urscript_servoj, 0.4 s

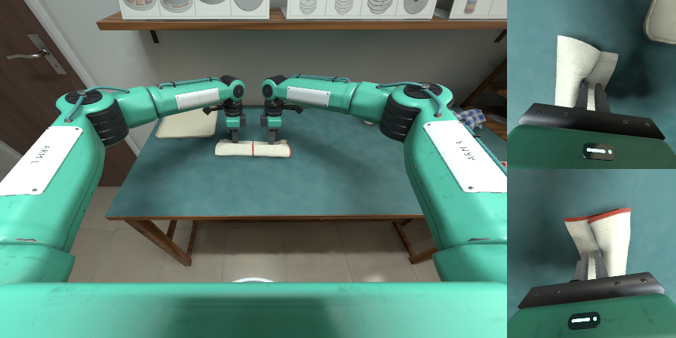R joints 92 15 -104 65 106 -85 -43, 681 -72 796, -18 0 -98, -98 -2 18, 13. L joints 90 16 -100 66 101 -87 -39, 683 71 796, -16 -1 -99, 99 3 -16, 13. Torso joints 501. Base. Head 0 50. Camera 133 0 1287, 64 0 -77, 0 -100 0
servoj([1.6141, 0.2626, -1.8167, 1.1410, 1.8447, -1.4912, -0.7500]) # right
rq_move(224) # right
servoj([1.5763, 0.2754, -1.7432, 1.1533, 1.7679, -1.5110, -0.6836]) # left
rq_move(225) # left
set_torso([0.501])
set_base([0.000, 0.000, 0.0000])
set_head([-0.0016, 0.8739])

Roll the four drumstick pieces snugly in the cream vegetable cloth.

servoj([1.6171, 0.2720, -1.8185, 1.1675, 1.8344, -1.4779, -0.7334]) # right
rq_move(212) # right
servoj([1.5742, 0.2775, -1.7432, 1.1601, 1.7661, -1.5089, -0.6791]) # left
rq_move(214) # left
set_head([-0.0016, 0.8713])
